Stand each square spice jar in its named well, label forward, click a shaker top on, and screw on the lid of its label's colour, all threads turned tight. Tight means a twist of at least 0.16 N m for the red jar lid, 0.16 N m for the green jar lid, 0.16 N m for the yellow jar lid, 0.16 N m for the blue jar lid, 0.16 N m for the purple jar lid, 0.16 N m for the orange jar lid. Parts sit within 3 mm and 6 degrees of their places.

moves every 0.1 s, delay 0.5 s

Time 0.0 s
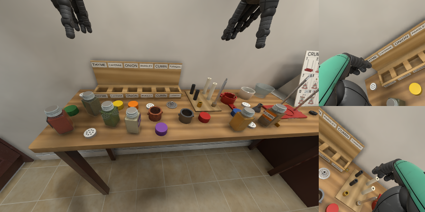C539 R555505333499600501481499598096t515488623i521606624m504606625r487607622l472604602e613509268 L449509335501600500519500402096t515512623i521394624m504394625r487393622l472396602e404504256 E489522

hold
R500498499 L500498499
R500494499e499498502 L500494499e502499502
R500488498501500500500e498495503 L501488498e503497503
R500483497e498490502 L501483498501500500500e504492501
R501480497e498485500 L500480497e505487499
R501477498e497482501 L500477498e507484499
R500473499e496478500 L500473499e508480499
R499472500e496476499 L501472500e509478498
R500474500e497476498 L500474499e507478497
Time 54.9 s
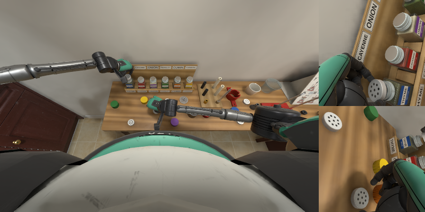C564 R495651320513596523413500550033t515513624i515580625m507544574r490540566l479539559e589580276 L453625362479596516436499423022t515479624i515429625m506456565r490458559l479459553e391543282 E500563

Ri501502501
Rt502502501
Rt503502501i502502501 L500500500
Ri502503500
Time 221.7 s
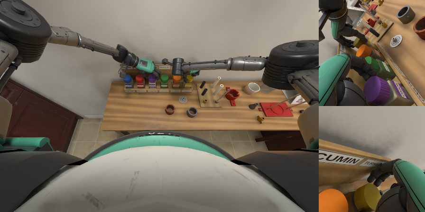C564 R548627365527596505560479577055t515512624i524581625m506581626r490541563l478540557e584547302 L489629361522596516403521509054t515488624i524419626m506419626r490459563l479461557e425530306 E500563

R503500500497444500500 L502499500504444497500
R504499501497442500500 L505499500505442498500
R504499502498442500500 L506500501504442499500e559535511
R504499503499444500500e491506509 L505501502501444500500e568526512
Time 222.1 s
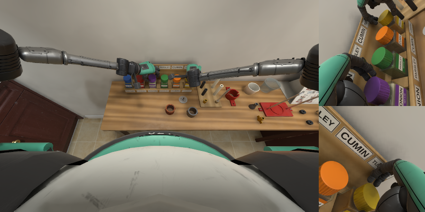C563 R548626365520595526503473596053t515513624i524581625m507581626r490541565l479540559e600539295 L490628361509596527416522450054t515488624i524419626m506419626r490459565l479461559e408539298 E500563

R503501503499447500500e481515517 L504502503498447500500e570517510
R502501502499453501500 L503502502496452499500e566508507
R499501503499460501500 L501502502496460499500
R499500502500475501500 L500501501498476499500
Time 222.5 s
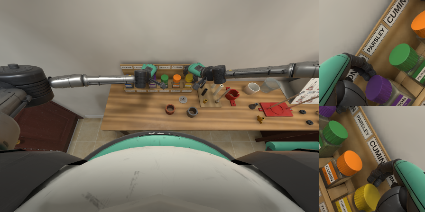C563 R548626365497596529427478565053t515513624i524581625m507581626r490540566l478539560e610533286 L490627361486595529485526405054t515488624i524419626m506419626r490459566l479461560e419562295 E500563

L500502499499490500500
L500500499
hold
Rt500503500i500497500m500497500 Lt500497500i500503500m500504500
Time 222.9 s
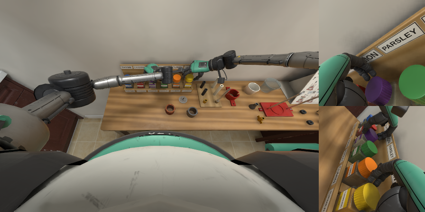C564 R548626365479596520402478502053t515513624i524581625m507581626r490540566l478539560e601539294 L490628362472596510551523417054t515488624i524419626m506419626r490459566l479461560e444566298 E500563

Rt500509500i500491500m500491500 Lt500491500i500508500m500509500
Rt500512500i500488500m500487500 Lt500488500i500512500m500513500
Rt500499500i500488500m500488500 Lt500497500i500513499m500512499
Rt500509499i499498499m499497498r500500499l501501499 Lt501494499i500502499m500502498
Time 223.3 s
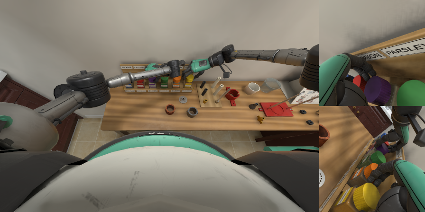C564 R548627365476596516403478487054t515513624i524581625m507581626r490540566l478539560e598541296 L490628362472596504563522425054t515488624i524419626m506419626r490459566l479461560e448567298 E500563

Rt501523495i498496498m499495496r500500497l501500497 Lt502482497i499504499m500504497r500500498l500500498
Rt502535491i498493497m499492495 Lt503469493i498508498m499508496r500500497l501500497
Rt503530493i499489498m500489496r500500497l501500497 Lt502470492i498512497m499512496
R499499500500502500500t503529492i499485497m500484495r500500497l501500497 L500500500500503500500t503470492i498516496m499515495r500500497l501499497
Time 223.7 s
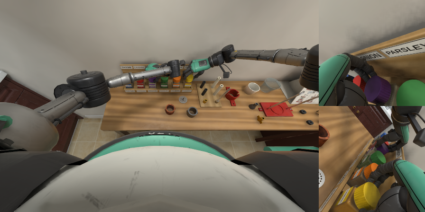C564 R548626365476596516403478488043t515516625i524573626m507574627r490540566l478539560e598541296 L490628362471596504563522425043t514484625i524426626m506427626r490459566l479461560e448567298 E500563

R499499499500515500500 L500500499500515500500r500500497
R499499498500530500500i498486497r500500497l500500498 L499500498501530500500l500500498
R499500497500543500500t504529492r500501497l500500498 L498500498501543500500r500500497l500500498e443490499
R497500498500551500500 L497500498500551501500
